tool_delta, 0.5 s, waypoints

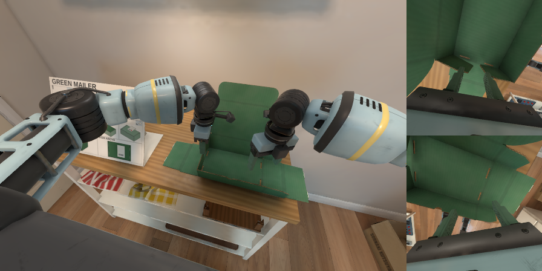R 193 414 302, -2 100 0, 97 1 25, 80. L 3 445 406, 0 100 1, -20 1 -98, 45. Base. Head 15 44. Camera 532, 0 69 72, 100 0 0

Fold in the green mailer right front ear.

R447502502500499457504 L499500510498500500501
